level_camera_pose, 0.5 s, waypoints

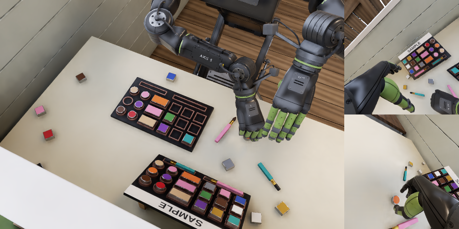R 249 923 501, 0 100 0, 32 0 -95, 24, tips 15 20 124, 15 74 125, 6 43 74, -10 40 66, -22 39 59. L 249 672 411, 0 100 0, 45 0 89, 96, tips 15 12 123, 21 -106 124, 4 -106 125, -13 -107 122, -28 -104 102. Base. Camera 965, 0 85 52, 100 0 0
R562731375500600500532500405024t500500500i500500500m500500500r500500500l500500500 L562668353500600500545500589096t500500500i500500500m500500500r500500500l500500500 B500500500

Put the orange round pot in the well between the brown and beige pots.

R562736375500600500533500405018t500504500i500496500r500500499l501500499
